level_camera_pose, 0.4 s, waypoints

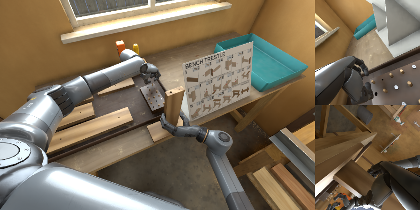R 64 547 345, -43 -1 90, -90 1 -43, 63, tips 17 8 124, 27 88 125, 6 88 124, -16 88 121. L -33 589 608, 0 100 1, -76 1 -65, 8, tips 17 -29 107, 25 -63 109, 6 -44 75, -13 -40 67. Base. Camera 1499, 0 80 60, 100 0 0
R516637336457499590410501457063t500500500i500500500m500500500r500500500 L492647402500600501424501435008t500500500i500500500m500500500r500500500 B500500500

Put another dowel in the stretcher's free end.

R516638336457500590410501457048t507548487i501472496m498482497r495493500 L492654402500600500423500436008r500501500
